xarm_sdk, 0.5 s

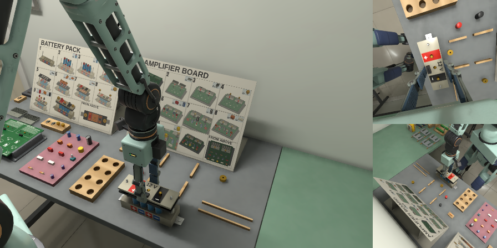R 375 63 99, -1 0 -100, 94 34 -1, 53. Base. Camera 81 -350 675, 58 55 -59, 70 -72 2
arm.set_servo_cartesian([375.4, 63.1, 98.5, -179.6, 0.0, 109.8])
arm.set_gripper_position(325)
base.move(0.0, 0.0, 0.0)

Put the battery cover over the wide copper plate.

arm.set_servo_cartesian([375.4, 63.2, 92.8, -179.6, 0.0, 109.9])
arm.set_gripper_position(272)
